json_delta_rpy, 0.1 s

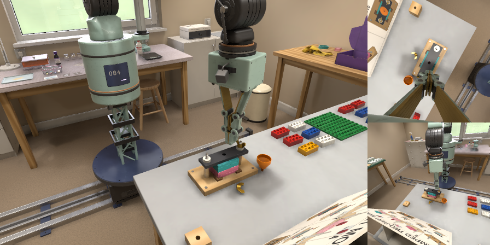R 935 139 119, 1 1 -100, -95 -32 -1, 0. Camera 1393 -244 500, -78 39 -49, 46 89 -3

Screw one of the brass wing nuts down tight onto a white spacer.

{"arm": {"position": {"x": -2.1, "y": 10.7, "z": 0.0}, "rotation": {"roll": -0.2, "pitch": 0.0, "yaw": 2.8}}}
